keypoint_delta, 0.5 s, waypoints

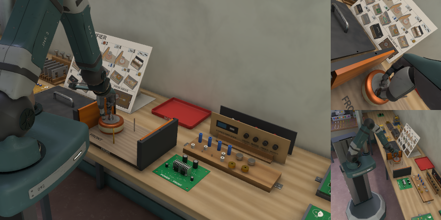R -190 633 1118, 0 100 0, 29 0 96, 16, tips 15 23 125, 16 65 125, 6 44 74. Base. Camera 722, 2 48 88, 100 -5 0

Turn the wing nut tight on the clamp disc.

R515501468497500498504499505t500500500i499508501m500500500 B500500500
